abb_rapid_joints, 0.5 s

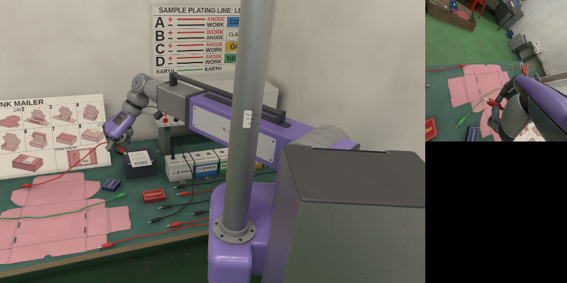R joints -48 90 107 31 -78 -99, 400 525 229, 26 11 -96, -74 66 -12, 0, tips 18 37 104, 19 57 103, 7 33 70, -8 29 64, -17 31 57. Torso joints 689. Base. Camera -623 236 819, 88 -1 -47, 2 -100 5
MoveAbsJ [-48.3,90.1,107.0,31.0,-78.4,-98.9], vmax, fine, tool0;
g_MoveTo 0.0;
Set_thumb [17.5,36.8,104.0];
Set_index [19.2,57.2,103.5];
Set_middle [6.8,32.5,70.2];
Set_ring [-7.7,28.7,64.5];
Set_little [-16.6,31.2,56.5];
Set_torso [688.7];
Set_base [0.0,0.0,0.0];

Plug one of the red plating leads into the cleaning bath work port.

MoveAbsJ [-41.3,88.1,105.2,39.7,-74.1,-68.0], vmax, fine, tool0;
Set_thumb [20.4,55.7,90.9];
Set_index [23.0,39.7,90.8];
Set_middle [6.8,31.8,70.3];
Set_ring [-8.0,28.6,63.3];
Set_little [-16.0,31.2,57.4];
Set_base [0.1,0.0,0.0];
